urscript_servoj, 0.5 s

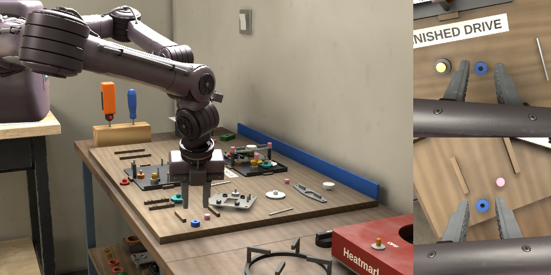R joints 108 72 -123 107 -59 15 -137, 444 -290 74, 4 34 -94, 99 -13 0, 32. L joints 96 24 -109 95 -64 -15 -26, 550 64 73, 34 -3 -94, -9 -100 0, 30. Torso joints 727. Base. Camera 222 -1383 487, 21 95 -24, 98 -22 -1
servoj([1.8787, 1.2492, -2.1521, 1.8738, -1.0288, 0.2619, -2.3865]) # right
rq_move(182) # right
servoj([1.6691, 0.4123, -1.9085, 1.6500, -1.1190, -0.2558, -0.4468]) # left
rq_move(184) # left
set_torso([0.727])
set_base([0.000, 0.000, 0.0000])

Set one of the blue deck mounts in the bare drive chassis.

servoj([1.8736, 1.2389, -2.1553, 1.8562, -1.0309, 0.2772, -2.4276]) # right
servoj([1.6684, 0.4153, -1.9096, 1.6519, -1.1175, -0.2569, -0.4483]) # left
set_base([0.000, 0.000, -0.0003])
